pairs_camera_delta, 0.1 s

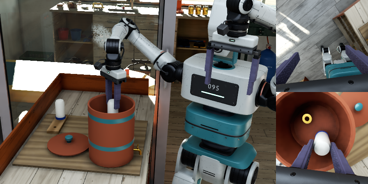R -109 51 1602, -3 92 40, -62 -33 71, 47. L 287 -22 1174, -3 91 40, -84 -25 49, 128. Base. Camera 945, 3 -91 -40

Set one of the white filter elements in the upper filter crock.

R: position x=+0 y=+0 z=+0 rotation rx=+0.2 ry=+7.8 rz=+3.3 grip=-3 | L: position x=-1 y=+0 z=+0 | base forward=+0 left=+0 turn_left=+0.0
